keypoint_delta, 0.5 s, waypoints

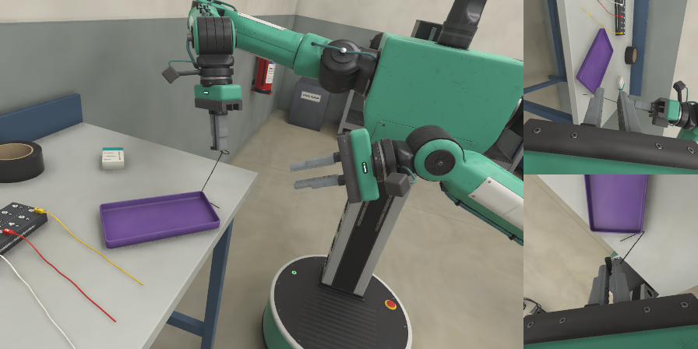R -40 290 635, 18 96 -19, -58 26 77, 6. L 110 259 491, -89 44 16, -38 -88 30, 20. Camera 447, 8 48 87, 99 -17 0

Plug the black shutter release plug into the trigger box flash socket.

R521494438523492501497496476 L444534533491463501480467502
